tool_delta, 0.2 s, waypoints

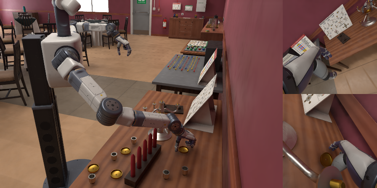R 247 744 975, 0 100 0, 90 0 44, 83, tips 15 -2 124, 24 95 125, 6 96 126, -10 41 66, -21 39 60. L -134 396 1699, 0 100 0, -97 0 24, 55, tips 15 -12 125, 24 -82 125, 6 -82 126, -10 -40 66, -21 -39 59. Base. Camera 769, 1 40 92, 100 -2 0

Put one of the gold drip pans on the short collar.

R500500509500500500501t500500500i500500500m500500500r500500500l500500499 L500500500500500500501t500500500r500500500l500500499 B500500500
